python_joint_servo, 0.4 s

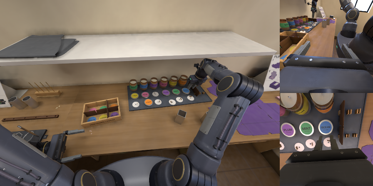R joints 24 38 -2 59 -12 65 -25, 573 -485 92, 19 1 -98, 2 -100 -1, 24. L joints 28 28 -38 120 40 101 7, 254 257 105, 12 -98 -14, -99 -12 0, 110. Torso joints 421. Base. Head -8 46. Camera 52 -11 635, 68 -9 -73, -13 -99 0
right.servo_j([0.418, 0.664, -0.042, 1.026, -0.208, 1.133, -0.444])
right.gripper.move(0.024)
left.servo_j([0.481, 0.481, -0.655, 2.103, 0.697, 1.763, 0.128])
left.gripper.move(0.110)
torso.move(0.421)
base.move(0.000, 0.000, 0.000)
head.move(-0.133, 0.811)

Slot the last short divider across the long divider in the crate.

right.servo_j([0.505, 0.826, -0.038, 0.669, -0.183, 1.317, -0.553])
head.move(-0.131, 0.811)
